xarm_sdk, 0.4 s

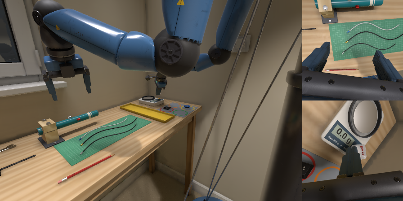R 575 -289 88, 41 -29 -86, 71 -50 50, 0. L 495 311 223, 33 -17 -93, -28 -96 8, 94. Base. Camera -13 498 320, 61 -74 -28, -77 -63 -3
right.set_servo_cartesian([574.6, -288.6, 88.1, 149.8, 0.3, 54.9])
right.set_gripper_position(0)
left.set_servo_cartesian([495.0, 311.1, 222.6, 175.2, -21.6, -14.7])
left.set_gripper_position(850)
base.move(0.0, 0.0, 0.0)

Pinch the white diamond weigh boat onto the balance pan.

right.set_servo_cartesian([640.8, -276.8, 81.4, 150.0, 0.2, 59.1])
right.set_gripper_position(4)
left.set_servo_cartesian([494.9, 311.1, 222.6, 175.2, -21.6, -14.7])
